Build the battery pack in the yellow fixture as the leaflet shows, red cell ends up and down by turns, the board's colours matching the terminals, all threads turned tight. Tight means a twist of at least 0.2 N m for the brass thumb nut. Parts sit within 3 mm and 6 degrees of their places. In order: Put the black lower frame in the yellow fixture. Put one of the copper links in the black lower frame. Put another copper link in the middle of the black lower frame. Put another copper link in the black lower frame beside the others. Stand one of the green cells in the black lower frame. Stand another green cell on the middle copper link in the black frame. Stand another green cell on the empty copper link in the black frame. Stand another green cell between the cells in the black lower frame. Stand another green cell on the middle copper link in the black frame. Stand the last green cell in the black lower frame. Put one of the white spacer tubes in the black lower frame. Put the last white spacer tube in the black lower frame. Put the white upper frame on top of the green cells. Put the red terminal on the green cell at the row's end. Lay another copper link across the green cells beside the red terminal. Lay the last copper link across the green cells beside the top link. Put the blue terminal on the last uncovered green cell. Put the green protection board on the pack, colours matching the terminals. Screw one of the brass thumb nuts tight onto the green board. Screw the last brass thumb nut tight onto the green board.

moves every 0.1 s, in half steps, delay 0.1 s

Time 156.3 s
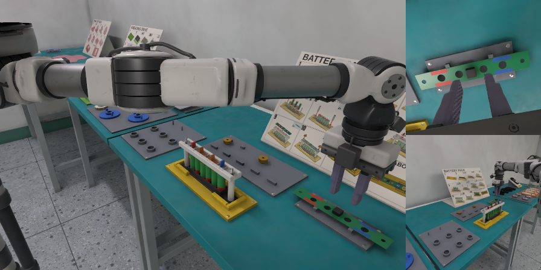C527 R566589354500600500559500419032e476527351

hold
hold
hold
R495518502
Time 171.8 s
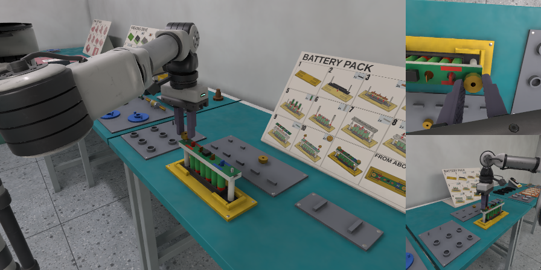C527 R486578404500600500420500561025e451527321

R500500500
hold
hold
hold
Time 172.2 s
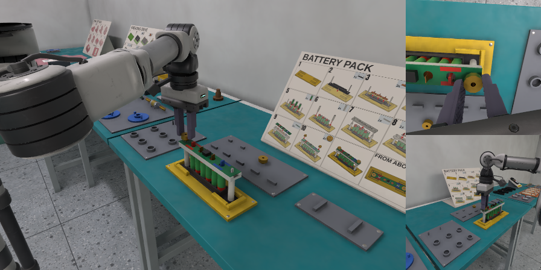C527 R486579404500600500420500561025e451527321

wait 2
R500500500500544500490
R500500500500590500500
R500500500500606500500
R500500500500608500500
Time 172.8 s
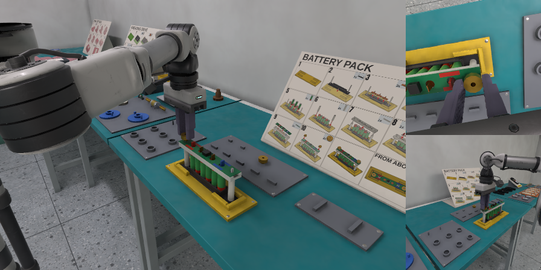C527 R487579404500600500444500583025e451525321

R499500502500608500500
R499500502500608500500
R499500502501608498500
R499500502501608498500
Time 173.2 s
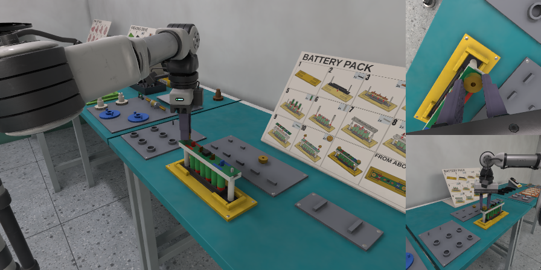C527 R487579404500600500522500598025e450520322

R499500502502608501500
R499500502502608501500
R501500503501606498500
R501500503501606498500
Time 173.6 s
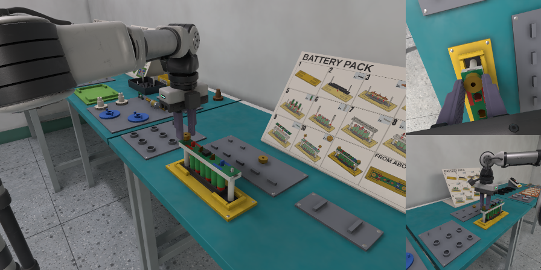C527 R486579404500600500586500552025e449514322

R501500503501608498500
R501500503501608498500
R501500503501608498500e499502497
R501500503501608498500e502512496
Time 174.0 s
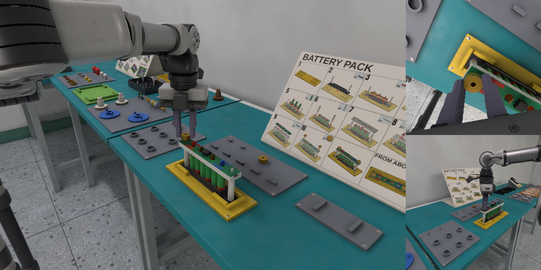C527 R486579404499600500597500474025e448507324

R501502503501608498500
R501502503501608498500e499502497
R502502501501608498500e500508496
R502502501501608498500
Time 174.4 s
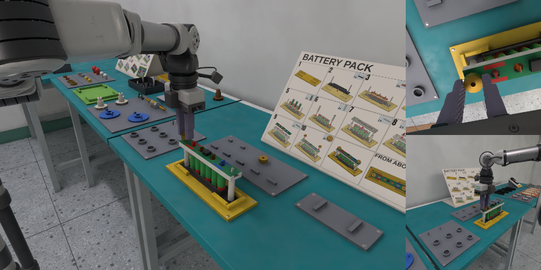C527 R486579404500600500548500412025e448508324

R500502500501608498500e499504497
R500502500501608498500e500512496
R502502501503608499500e498502499
R502500501502608501500e502510496
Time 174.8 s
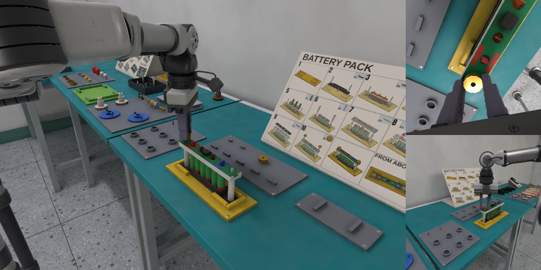C527 R486579404501600500469500405025e448508323

R502500501502608501500
R502502501501608498510e495482504
R502502501501608498507
R502502501501600498500e496486503
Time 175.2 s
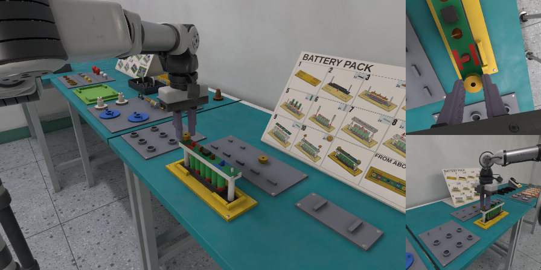C527 R486579404500600500410500457025e447506324

R501500498500566500500e502510496
R500500500500520500500e504522493
R500500500500462500500
R500500500500418500500
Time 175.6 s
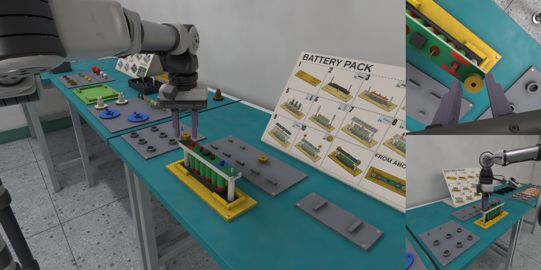C527 R487579404500600500400500504032e447506324

R501500498500398500500
R500500500500396500500
R500500500500396500500e506534492
R500500500498396499500
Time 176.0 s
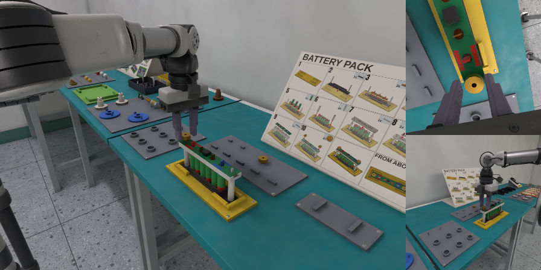C527 R487579404500600500420500439032e448512322

R500502500498396499500e504516497
R500502500500394500500
R500502500500394500500
R500502500500396500500
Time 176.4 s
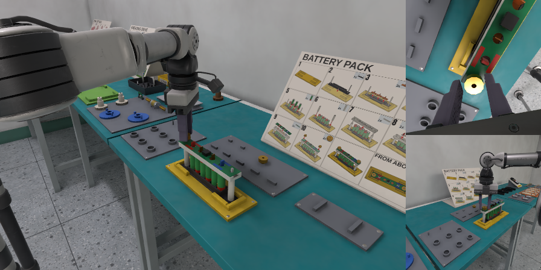C527 R486579404500600500487500401032e449518322

R500502500498396499500
R500500500498396499500
R500502500499396502500
R500502500499396502500
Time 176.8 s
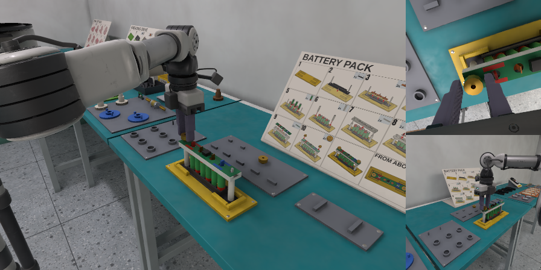C527 R487579404501600500561500421032e450522321

R500502500500396500500
R500500500500396500500
R500500500500396500500
R500502500500396500500
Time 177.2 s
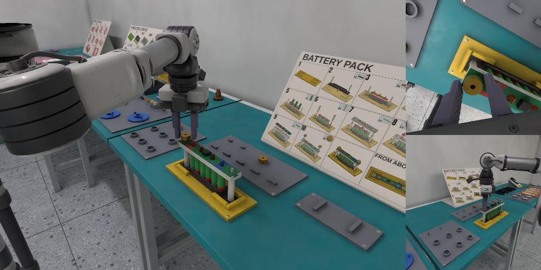C527 R487580404500600500599500487032e451527321

R500502500500396500500
R500502500500396500500
R500502500498396499500
R500502500498394499500
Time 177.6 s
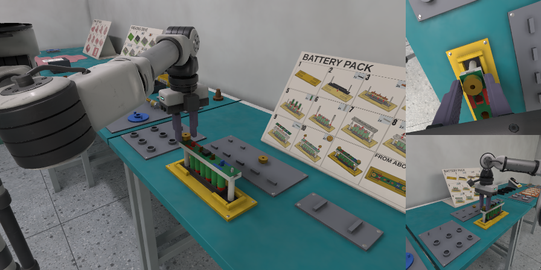C527 R486580404500600501580500560032e452531321

R500502500500394500500
R500502500500396500500
R500500500498396499500
R500500500497396501481e501496498
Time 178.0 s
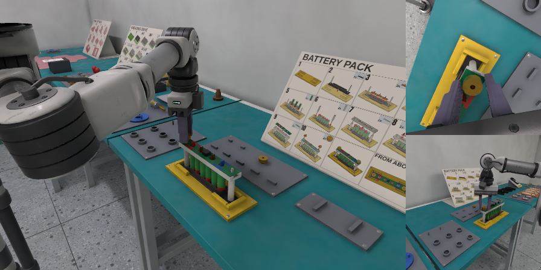C527 R487580404500600500513499599032e452534321

R500502500499396502500
R500502500500404500500
R500500500500440500500
R500500500500478500500
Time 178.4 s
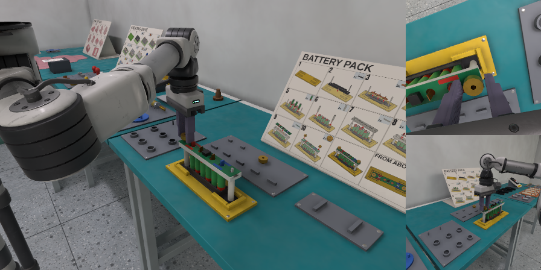C527 R486581404500600500441500581027e453535321

hold
hold
hold
hold
R500500500500544500500
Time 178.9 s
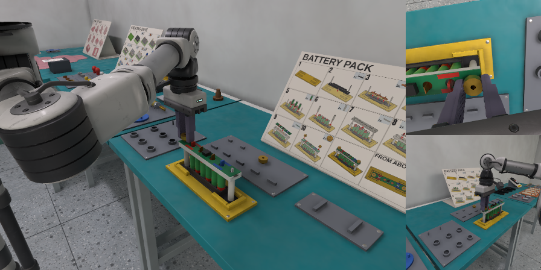C527 R486581404500600500433500575023e453535321

R500500500500586500500
R500500500500602500500
R500500500500604500500
R500500500500604500500
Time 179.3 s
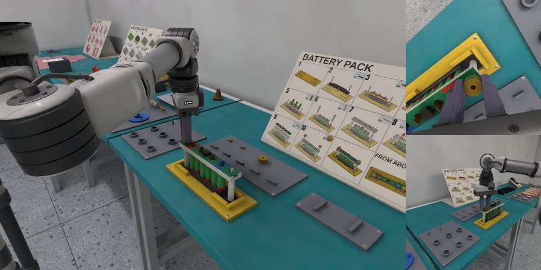C527 R486581404500600500488500599023e452533321

R500500500500604500500
R500500500500604500500
R500500500501604498500
R499500502503604499500
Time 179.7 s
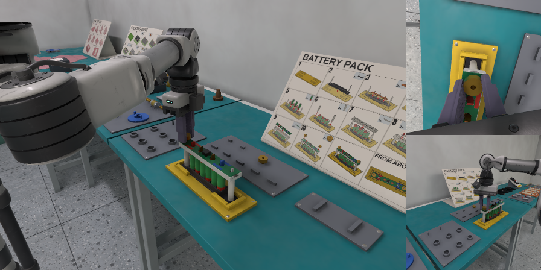C527 R486581404500600500561501579023e452529321

R501500503503604499500
R501500503501604498500e499490502
R501500503501604498500
R501500503501604498500
